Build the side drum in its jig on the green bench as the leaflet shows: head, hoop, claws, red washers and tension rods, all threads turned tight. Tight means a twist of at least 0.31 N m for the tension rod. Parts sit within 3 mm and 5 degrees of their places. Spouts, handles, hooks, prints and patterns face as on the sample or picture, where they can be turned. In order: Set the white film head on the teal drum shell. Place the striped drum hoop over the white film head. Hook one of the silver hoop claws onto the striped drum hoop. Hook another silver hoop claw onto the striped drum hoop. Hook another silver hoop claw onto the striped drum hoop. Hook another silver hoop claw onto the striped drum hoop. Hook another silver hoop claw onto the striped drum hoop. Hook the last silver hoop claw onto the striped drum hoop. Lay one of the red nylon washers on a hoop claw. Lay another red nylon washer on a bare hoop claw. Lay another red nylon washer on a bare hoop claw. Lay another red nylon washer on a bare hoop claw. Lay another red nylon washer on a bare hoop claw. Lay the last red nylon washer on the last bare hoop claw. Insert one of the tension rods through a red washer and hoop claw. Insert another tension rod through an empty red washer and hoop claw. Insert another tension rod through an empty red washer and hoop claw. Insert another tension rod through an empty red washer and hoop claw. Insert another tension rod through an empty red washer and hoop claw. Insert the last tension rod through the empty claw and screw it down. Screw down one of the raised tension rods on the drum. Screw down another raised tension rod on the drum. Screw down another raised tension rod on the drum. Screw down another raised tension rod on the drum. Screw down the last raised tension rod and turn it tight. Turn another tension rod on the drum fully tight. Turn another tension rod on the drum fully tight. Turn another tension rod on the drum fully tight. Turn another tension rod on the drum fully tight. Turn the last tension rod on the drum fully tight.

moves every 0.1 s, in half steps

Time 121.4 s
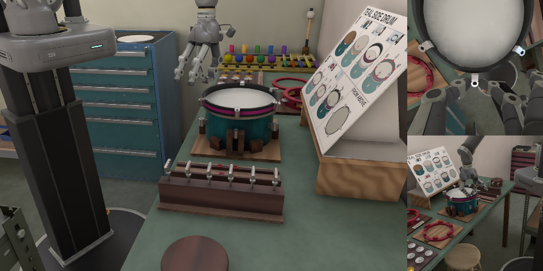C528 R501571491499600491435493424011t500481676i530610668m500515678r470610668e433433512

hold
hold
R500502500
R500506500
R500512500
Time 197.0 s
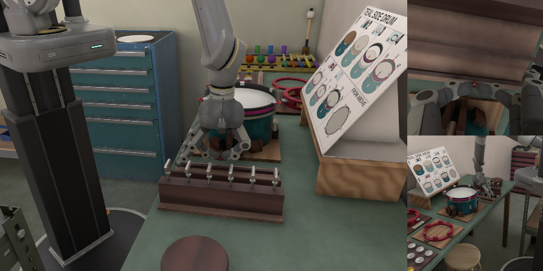C528 R509606420498600500400498509006t500483658i530606671m500513660r470600673e476460470

R498480499
R500490500
R500496500
hold
hold
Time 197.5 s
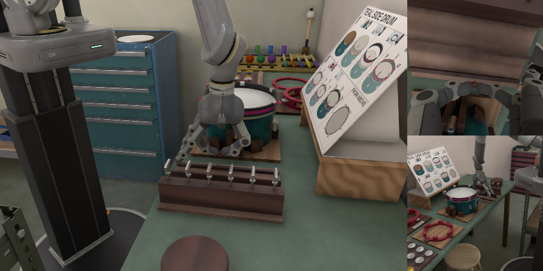C528 R508604420498600500400498509006t500483658i530606671m500513660r470600673e475458471

R501492503
R504480506
R509460513503500499500
R514440520504500500500
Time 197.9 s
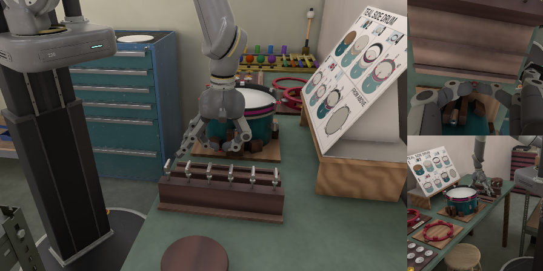C528 R510599422498600501400498509006t500483658i530606671m500513660r470600673e473455473

R519424525504500500500
R521414530507500499500
R524416536509500500500
R529426541509500500500
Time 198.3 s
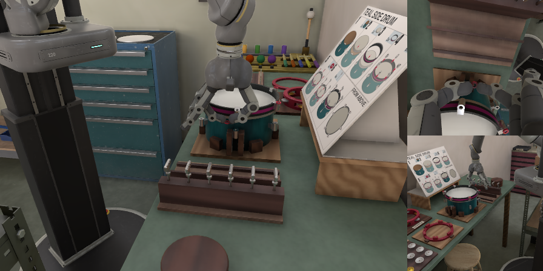C528 R514581429499600506400498509006t500483658i530606671m500513660r470600673e465445477

R531444542510500498500
R528460538510500498500
R520478528
R514490518504500500500
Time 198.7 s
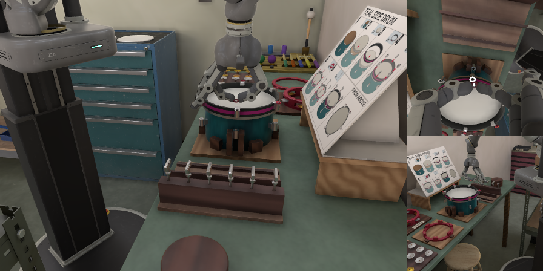C528 R520572437500599512400499509006t500483658i530606671m500513660r470600673e462441479

R505498509
hold
R500500500
hold
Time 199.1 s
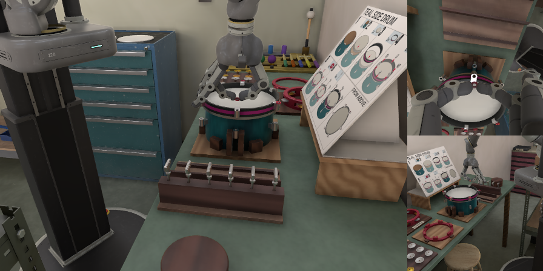C528 R521571438500599513400498509006t500483658i530606671m500513660r470600673e462441479

R500502500
R500508496
R499516493
R499522497
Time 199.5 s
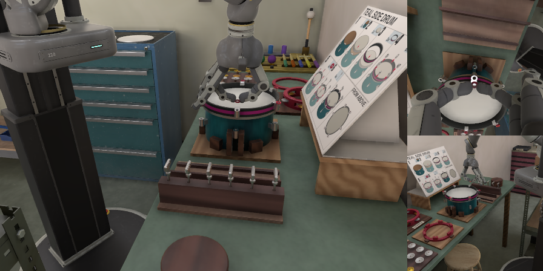C528 R521573438500599513400498509006t500483658i530606671m500513660r470600673e463442478

R501524503
R501520503
R500514500
R500510500
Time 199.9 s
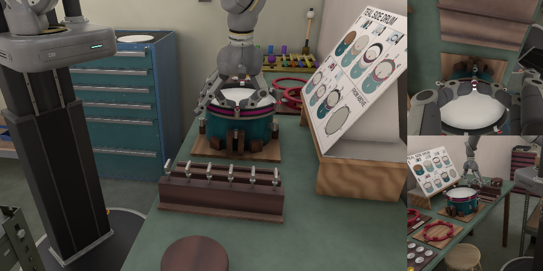C528 R521578438500599513400498509006t500483658i530606671m500513660r470600673e465444478

R499506502
hold
Ri500504498m500496498
Rt500501499i500501499m500499499
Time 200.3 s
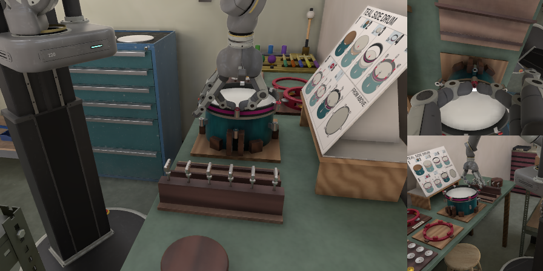C528 R521578438500599513400498509006t500483658i530606671m500513660r470600673e465445478

Rt500499500i500499500m500501500
Rt500497500i500497502m500502500
Rt500496500i500500501m500504500
Rt500496500i500509494m500506500r500511494
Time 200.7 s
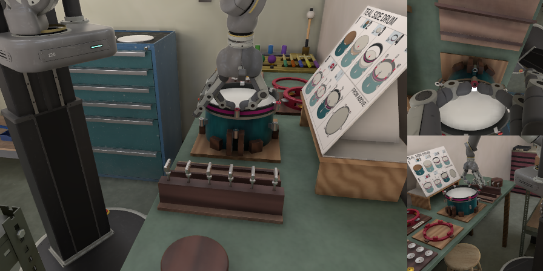C528 R521578438500599513400498509010t500481658i530607671m500515660r470600673e465445478

Ri500511492r500515491
Rt500499500i500511491r500516489
Ri500506495m500501500r500514490
Ri500505496r500510492
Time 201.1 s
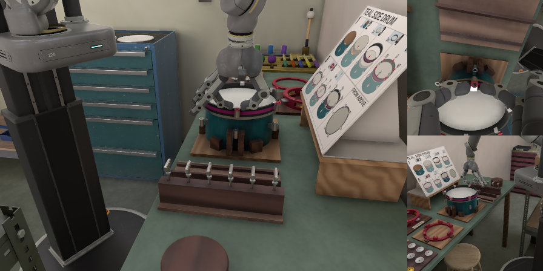C528 R521578438500599513400498509017t500479658i530614666m500519660r470618662e465445478

Ri500506496r500506495
Rr500502498
Ri500505495
Ri500507494r500505496
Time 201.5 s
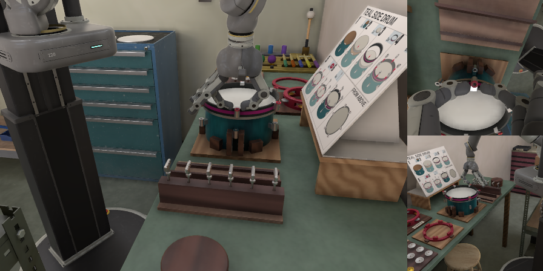C528 R521578438500599513400498509017t500479658i530619662m500519660r470621660e465445478

hold
Rr500502498
R500496500
R500490500
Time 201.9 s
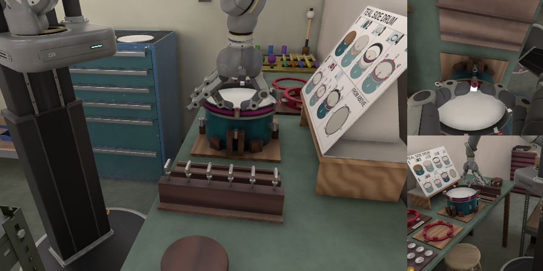C528 R521578438500599513400498509017t500479658i530625657m500519660r470624657e465444478

R498484499
R498478499
R500476500
R500478500
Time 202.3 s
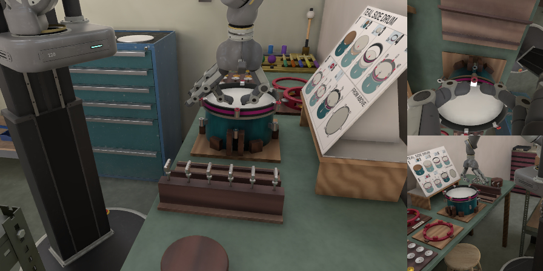C528 R521574438500599513400499509017t500479658i530625657m500519660r470624657e463442478

R500484500
R500488500
hold
R500498500
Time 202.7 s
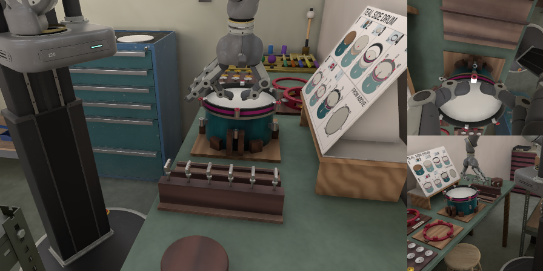C528 R521571438500599513400499509017t500479658i530625657m500519660r470624657e462441478

hold
hold
Rt500497503m500503503
Rt500483514m500517513
Rt500460521m500543520
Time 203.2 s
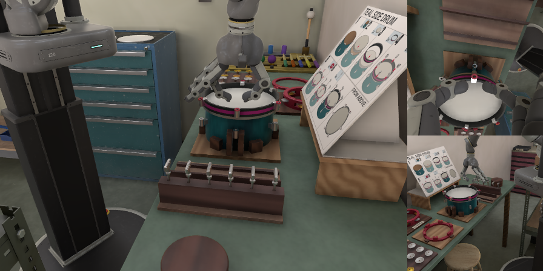C528 R521571438500599513400498509026t500475663i530625657m500524665r470624657e462441478

Rt500443517m500558515
Rt500448506m500551504
Rt500464497m500531497
Rt500481495
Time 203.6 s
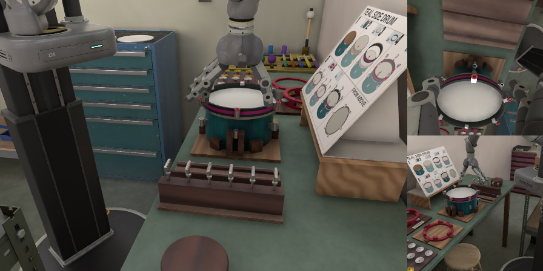C528 R521571438500599513400498509152t500413678i530625657m500588679r470624657e462441478

hold
hold
R499498497t500507499m500492500
R497496496t500511500m500488500
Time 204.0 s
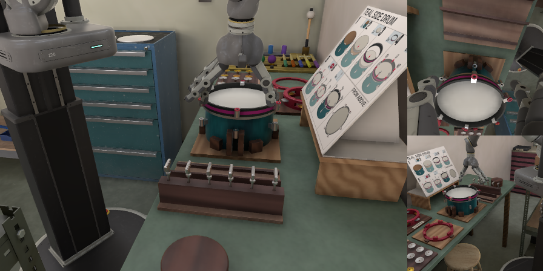C528 R521571438500599513400499509149t500413677i530625657m500585679r470624657e462441478

R496492494t500511500m500489500
R494490490t500509499m500490499
R491490487t500508499m500489499
R490490484497500501500t500506500m500489500
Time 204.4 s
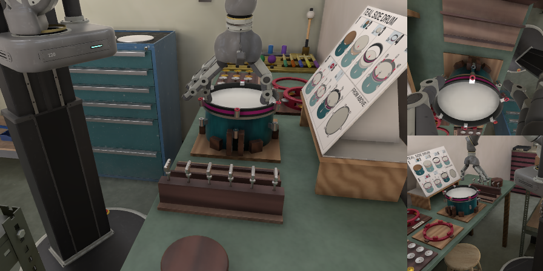C528 R519569436500599513400499509122t500424676i530625657m500570678r470624657e461439477

R490492484t500506500m500488500
R488496483499502502500t500507500m500487500
R487498480499502502500t500508500m500488500
R488500479t500508499m500488500
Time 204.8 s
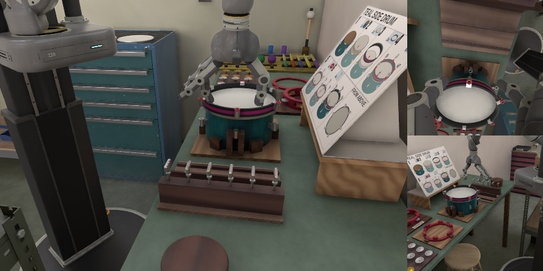C528 R517568432499599511401498510100t500432676i530625657m500555678r470624657e460438476

R489502481499500502500t500509499m500488500
R489504481t500509500m500488500
R489504481497502501500t500509500m500488500
R487504480t500510500m500488500
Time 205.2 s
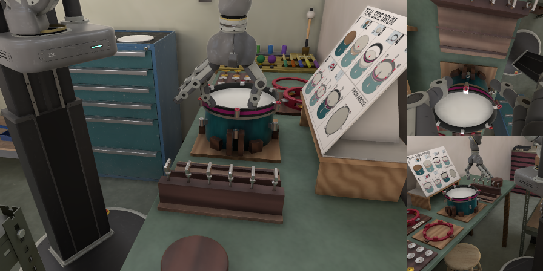C528 R514569427498599510401497511076t500441676i530625657m500541678r470624657e460439475

R486504482t500510500m500488500
R487504480499502502500t500510500m500488500
R489504481t500512500m500488500
R489504481499500502500t500512500m500488500
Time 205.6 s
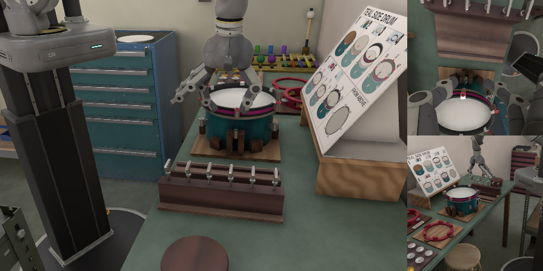C528 R512570423497599510401496512050t500454676i530625657m500527678r470624657e461439473

R487504480497500501500t500512500m500495500
R487504480t500512500m500495500
R489504481499502502500t500512500m500496500
R489504481t500512500
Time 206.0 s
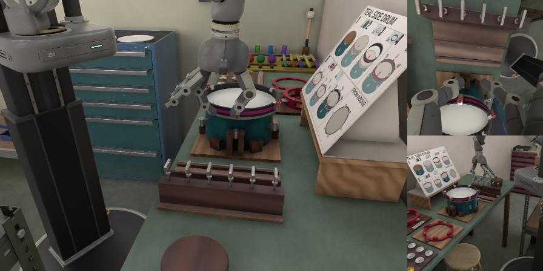C528 R509571419496600509401495513029t500467676i530625657m500520678r470624657e462439471

R489504481499500502500t500512500
R487504480497500501500t500501499m500497499
R487504480497502501500t500503499i500497503m500493498r500496503
R487504480t500502500i500499500m500499500r500501499
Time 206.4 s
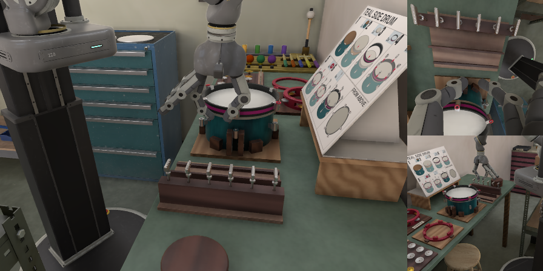C528 R506572414496600508401495513019t500473675i530624658m500515677r470622659e462440469

R487504480499500502500t500504499i500499501m500497499r500499500
R487504480499500502500t500505499i500495504m500496499r500494505
R489504481t500504501i500502499m500503501r500502499
R489504481497502501500t500501500i500501499m500501500r500502499
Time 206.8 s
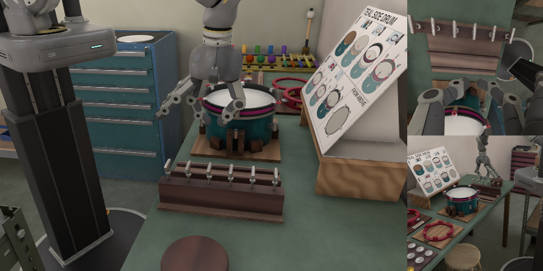C528 R504573410495600507401494514013t500478675i530622659m500515677r470623659e463440467

R487504480t500501501i500504497m500505501r500504496
R488504483t500501500r500501499
R488504483499500502500r500502498
R487504480r500504496
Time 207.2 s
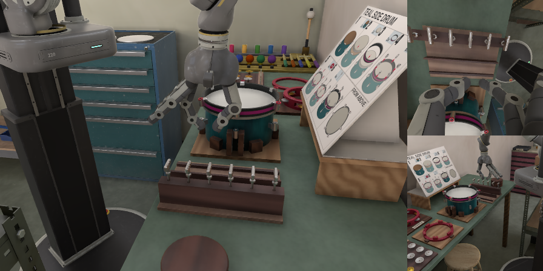C528 R501574406494600506401493514016t500479676i530623658m500518678r470622659e464441465

R487504480499502502500
R487504480i500502498
R487504480497500501500
R487504480497500501500
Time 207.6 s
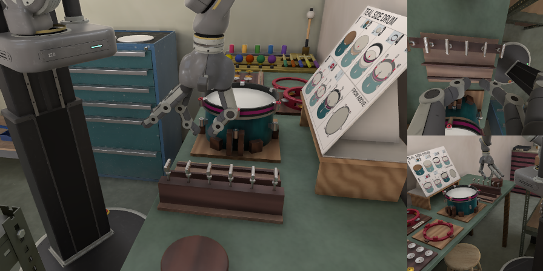C528 R499574402493600505401492515016t500479676i530623659m500518678r470622659e464442463

R487504480499502502500
R489504481499502502500
R489504481
R489504481497500501500
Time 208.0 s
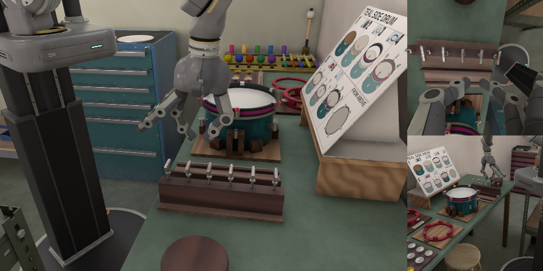C528 R496575398492600505402492516016t500479676i530623659m500518678r470622660e465443461

R487504480
R487504480499502502500
R489504481499502502500
R489504481
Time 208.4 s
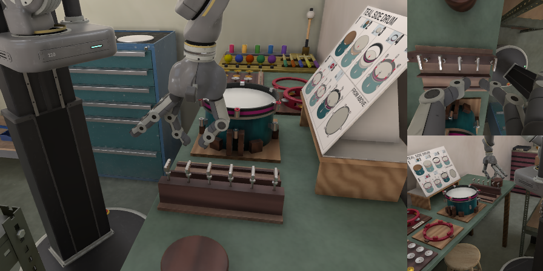C528 R493576393491600503402491517016t500479676i530623659m500518678r470622660e466444459

R489508481497500501500
R488510483
R491512487
R493514488499502502500
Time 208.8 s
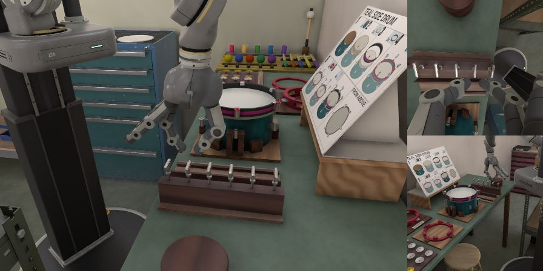C528 R491579390490600502402490517016t500479676i530623659m500518678r470622660e467445456

R493512488
R494510490
R496508494
R497506496
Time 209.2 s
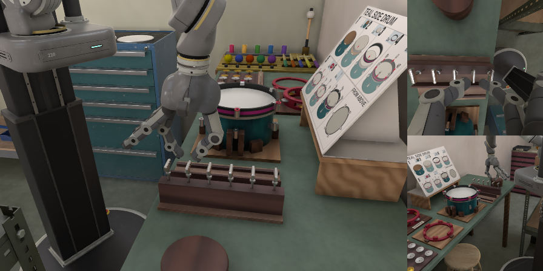C528 R490581387490599502402490518016t500479676i530623659m500518678r470622660e468447455

hold
hold
hold
R500504500
R501508498
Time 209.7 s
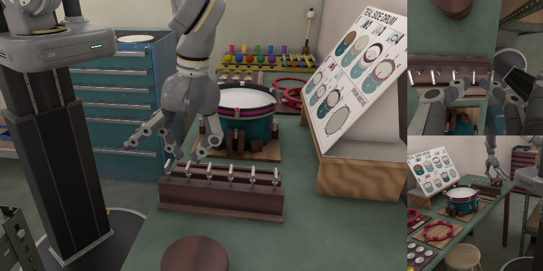C528 R490582387490599502402490518016t500479676i530623659m500518678r470622660e468447454

R499516497
R498522499
R498524499
R500522500
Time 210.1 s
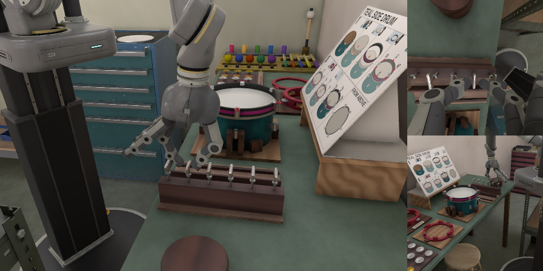C528 R489587387490599502402490518016t500479676i530623659m500518678r470622660e470450453

R500516500
R500510500
hold
hold
Rt500504500i500502498m500497500r500503497
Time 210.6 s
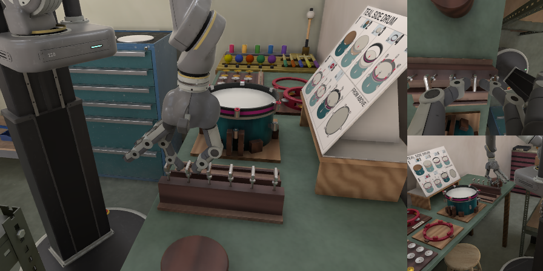C528 R489589387490599502402490518016t500479676i530623659m500518678r470622660e471452452

Rm500496500
Rt500504500
Rt500504500m500496500
Rt500504500m500496500
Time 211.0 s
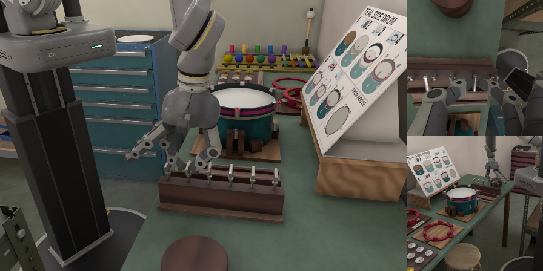C528 R489589387490599502402490518008t500483676i530622659m500514678r470621660e471452452

Rt500504500m500496500
Rt500499500m500499500
Rt500504498i500501499m500492497r500502498
Rt500510496i500497502m500484493r500498501
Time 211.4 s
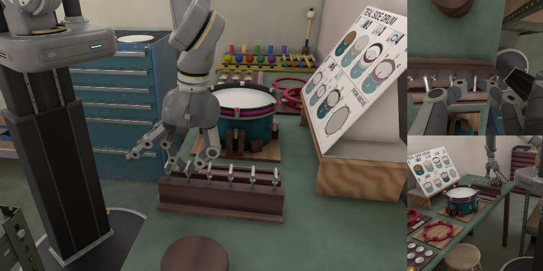C528 R489589387490599502402490518004t500484676i530621660m500511678r470620661e471452452

Rt500514494i500493505m500480490r500494504
Ri500492506r500493505
Rt500514494i500495504m500480490r500496503
Ri500498501m500480491r500499501
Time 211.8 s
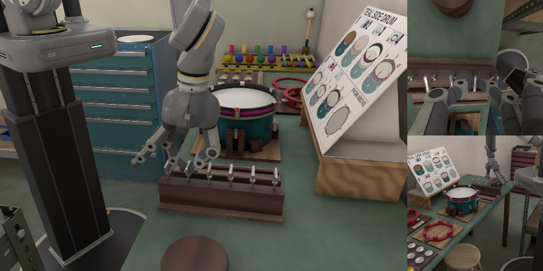C528 R489589387490599502402490518002t500486675i530609670m500511677r470608670e471452452

Rr500501500
Ri500500499
R500494500
R500484500i500504497r500497502
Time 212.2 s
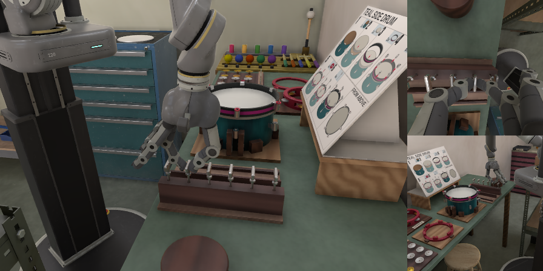C528 R489588387490599502402490518002t500486675i530603673m500511677r470608670e471451452

R500470500
R500460500
R498454499
R500452500
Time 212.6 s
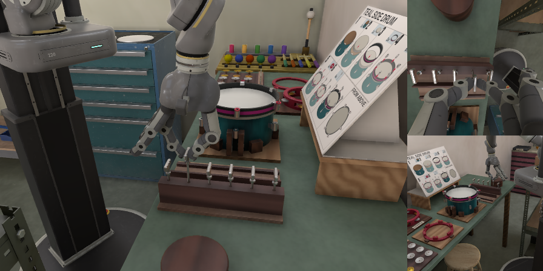C528 R489580387490599502402490518002t500486675i530602674m500511677r470605672e467446455

R500454500
R500456500
R500468500
R500480500
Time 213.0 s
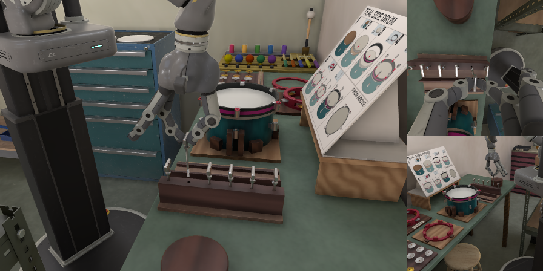C528 R489571387490599502402490518002t500486675i530602674m500511677r470605672e464442457

hold
R500498500
hold
hold
R506496505500494500500
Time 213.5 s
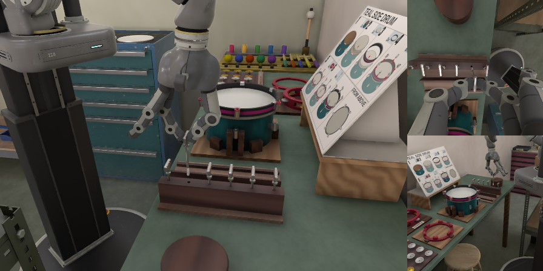C528 R489570387490599502402490518002t500486675i530602674m500511677r470605672e463441457

R515492514500488500500
R528484529500478500500
R541480543500466500500
R555474556500454500500
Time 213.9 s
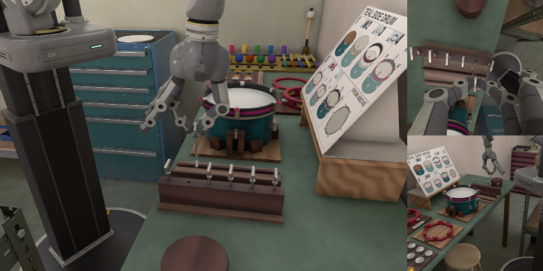C528 R496567393490599500401490501002t500486675i530602674m500511677r470605672e462439461

R566472566500446500500
R573470574500440500500
R573472574500438500500
R572472571500440500500
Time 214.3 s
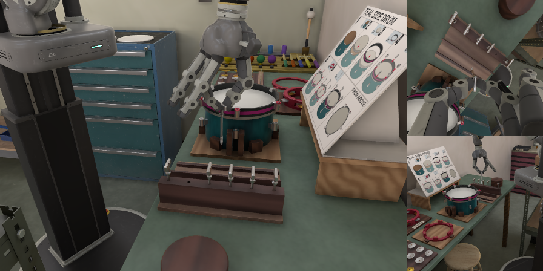C528 R511560409491599496410490457002t500486675i530602674m500511677r470605672e459436468

R570472570500442500500
R571472573500440500500
R573472574500440500500
R573470574501440498500
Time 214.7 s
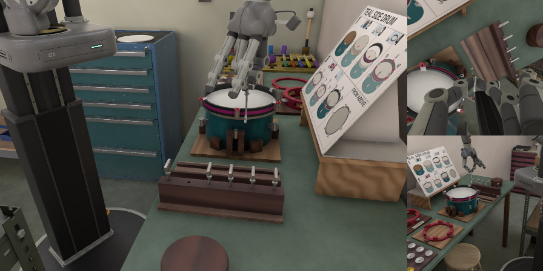C528 R527554425493599491440489421002t500486675i530602674m500511677r470605672e458435473

R572472571501440498500
R572472571500440500500
R569474569502442501500
R560480560503450499500
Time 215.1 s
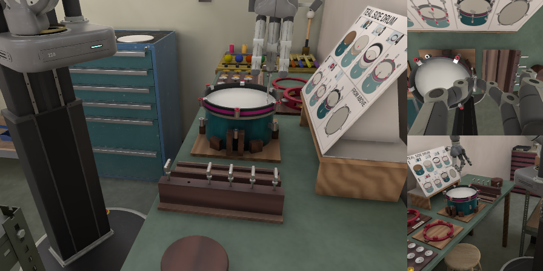C528 R544548441497599489482489402002t500486675i530602674m500511677r470605672e460438475

R546484547501460498500
R532490531501474498500
R519494520500484500500
R509498509
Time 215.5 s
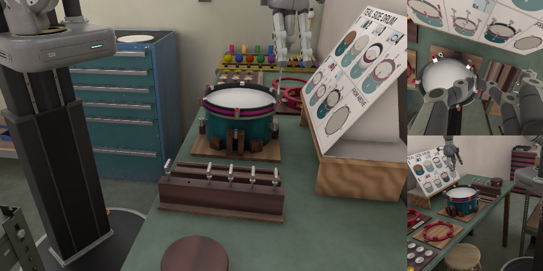C528 R551545449500599489505489401002t500486675i530602674m500511677r470605672e462440476

R502500501501498498500
hold
hold
R500510500
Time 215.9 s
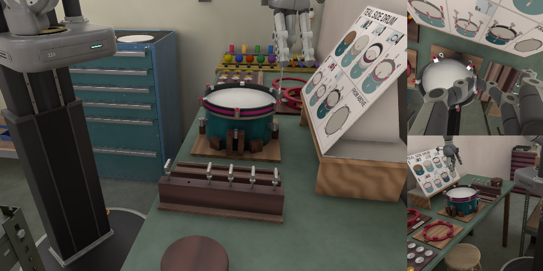C528 R552546449501599489506489401002t500486675i530602674m500511677r470605672e461440476

R499520502
R499522502
R500520500
R500516500
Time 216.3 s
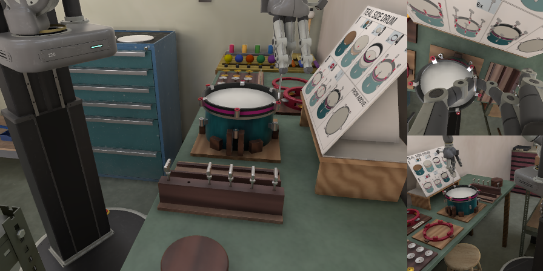C528 R552550449501599490505490401002t500486675i530602674m500511677r470605672e463441476

R500512500
R501508498
R499504497
R498502499
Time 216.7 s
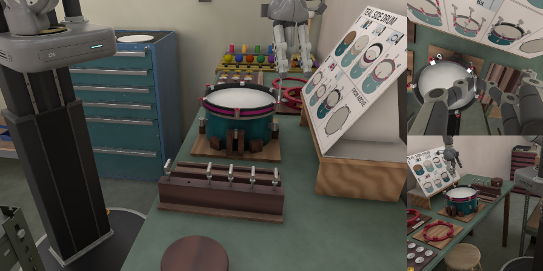C528 R552552449501599490505490401002t500486675i530602674m500511677r470605672e464442476

hold
hold
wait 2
R499500502
R500504500
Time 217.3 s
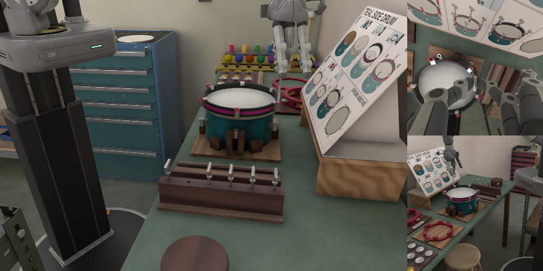C528 R552553449501599490505490401002t500486675i530602674m500511677r470605672e463442476

R500508500501500503500
R501514498
R502520496502500501500
R501528498502500501500
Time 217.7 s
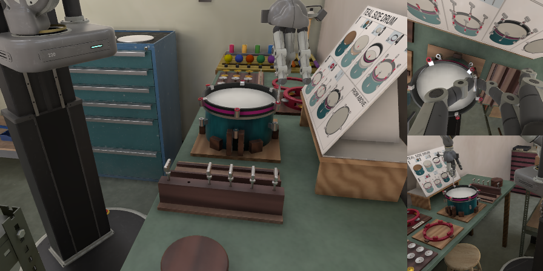C528 R552556449499600490505490401002t500486675i530602674m500511677r470605672e465444475

R500532500501500503500
R500532500
R497532501502500501500
R497530501
